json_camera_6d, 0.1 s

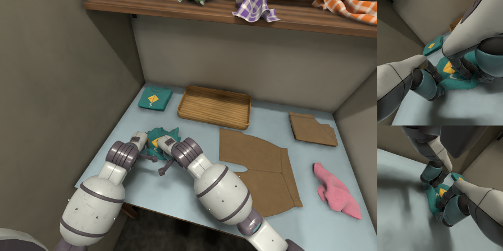R -101 139 797, -6 54 84, -54 -72 42, 1, tips 22 50 151, 30 72 154, 6 71 152. L -210 121 810, -4 53 84, 5 84 -53, 3, tips 23 -49 151, 30 -72 154, 6 -73 153. Base. Camera 1529, 0 -63 -78
{"right": {"position": [-0.101, 0.139, 0.797], "rotation": [-0.836, 0.430, -0.341, -0.545, -0.723, 0.425], "gripper": 0.001, "thumb": [0.022, 0.050, 0.151], "index": [0.030, 0.072, 0.154], "middle": [0.006, 0.071, 0.152]}, "left": {"position": [-0.210, 0.121, 0.810], "rotation": [0.998, -0.023, 0.064, 0.053, 0.845, -0.532], "gripper": 0.003, "thumb": [0.023, -0.049, 0.151], "index": [0.030, -0.072, 0.154], "middle": [0.006, -0.073, 0.153]}, "base": [0.000, 0.000, 0.000]}

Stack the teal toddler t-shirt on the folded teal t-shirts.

{"right": {"position": [-0.101, 0.139, 0.800], "rotation": [-0.836, 0.430, -0.341, -0.545, -0.722, 0.427], "gripper": 0.000, "thumb": [0.023, 0.065, 0.145], "index": [0.030, 0.059, 0.150], "middle": [0.006, 0.067, 0.151]}, "left": {"position": [-0.210, 0.122, 0.813], "rotation": [0.998, -0.022, 0.064, 0.053, 0.843, -0.536], "gripper": 0.000, "thumb": [0.024, -0.065, 0.146], "index": [0.029, -0.060, 0.149], "middle": [0.006, -0.066, 0.151]}, "base": [0.000, 0.000, 0.000]}
